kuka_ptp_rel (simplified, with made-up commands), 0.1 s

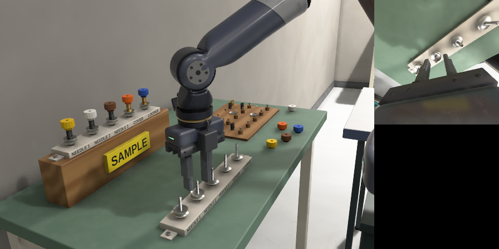R joints -45 52 69 0 59 64, 446 385 59, 0 0 -100, -33 -94 0, 35. Torso joints 529. Base. Camera 123 930 410, 50 -80 -35, -86 -51 -5

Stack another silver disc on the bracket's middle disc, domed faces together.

PTP_REL {A1 1.28, A2 -1.89, A3 1.09, A4 -0.06, A5 0.86, A6 -1.67}
